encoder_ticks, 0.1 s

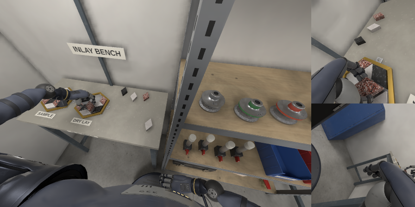R joints -7 49 -62 113 -109 23 82, 189 -60 708, 34 34 -88, -38 90 20, 96, tips 15 -12 123, 21 106 124, 4 106 125, -13 107 122, -28 104 102. L joints -1 81 -18 85 111 -41 -49, 465 514 878, 1 -1 -100, -87 50 -2, 37, tips 15 -20 124, 23 -72 125, 6 -72 125, -10 -43 56, -22 -42 51. Torso joints 736. Base. Camera 124 15 1441, 61 12 -79, 20 -98 0
1973,2608,1345,3334,804,2305,2983,96,15,-12,123,21,106,124,4,106,125,-13,107,122,-28,104,102,2038,2966,1845,3017,3315,1580,1488,37,15,-20,124,23,-72,125,6,-72,125,-10,-43,56,-22,-42,51,736,0,0,2048

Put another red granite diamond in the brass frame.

1973,2608,1345,3334,804,2305,2983,96,15,-12,123,21,106,124,4,106,125,-13,107,122,-28,104,102,2042,2960,1842,3015,3307,1580,1489,22,16,-36,121,23,-64,124,6,-64,123,-10,-43,56,-21,-42,50,736,0,0,2048
